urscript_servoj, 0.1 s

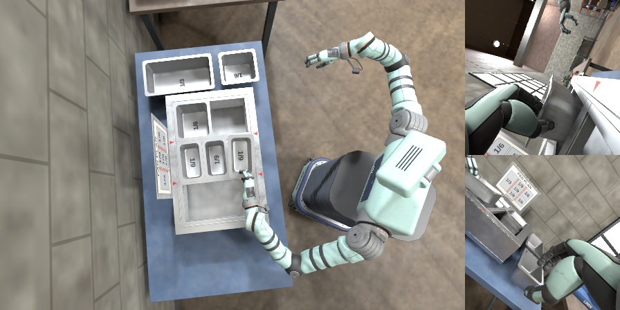R joints 31 70 21 119 104 -86 34, 520 -331 263, 34 16 -93, 84 40 37, 37, tips 13 15 104, 18 64 105, 3 65 105. L joints 40 48 -4 106 102 -52 -33, 606 182 189, 59 -43 -68, -24 71 -66, 0, tips 13 -33 104, 19 -44 105, 5 -44 105. Torso joints 146. Base. Camera 606 277 1349, 6 -13 -99, -91 -41 0
servoj([0.5339, 1.2252, 0.3716, 2.0827, 1.8140, -1.4999, 0.5942]) # right
rq_move(137) # right
set_thumb([0.013, 0.015, 0.104]) # right
set_index([0.018, 0.064, 0.105]) # right
set_middle([0.003, 0.065, 0.105]) # right
servoj([0.7028, 0.8319, -0.0635, 1.8564, 1.7786, -0.9031, -0.5696]) # left
rq_move(255) # left
set_thumb([0.013, -0.033, 0.104]) # left
set_index([0.019, -0.044, 0.105]) # left
set_middle([0.005, -0.044, 0.105]) # left
set_torso([0.146])
set_base([0.000, 0.000, 0.0000])

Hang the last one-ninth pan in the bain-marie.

rq_move(136) # right
servoj([0.7039, 0.8554, -0.0816, 1.8533, 1.7810, -0.9255, -0.5521]) # left
rq_move(253) # left
set_thumb([0.017, -0.049, 0.098]) # left
set_index([0.017, -0.037, 0.102]) # left
set_middle([0.004, -0.033, 0.099]) # left
set_base([0.000, 0.000, 0.0003])
